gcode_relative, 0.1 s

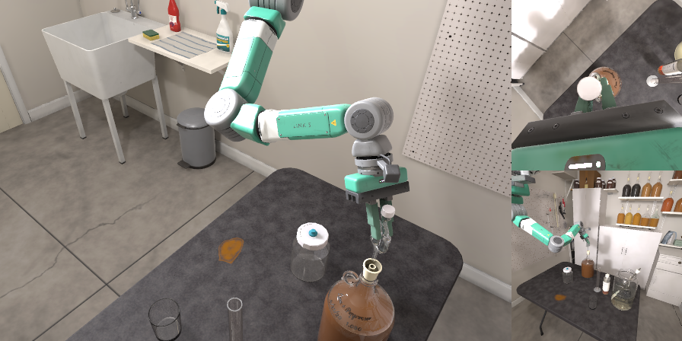R 317 507 430, 26 43 -87, 85 -53 -1, 15. Camera 890 644 1011, -61 -48 -63, -63 78 1

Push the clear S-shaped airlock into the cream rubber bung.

G91 G1 X1.0 Y0.8 Z-1.5 A0.0 B0.0 C0.0 S0.0
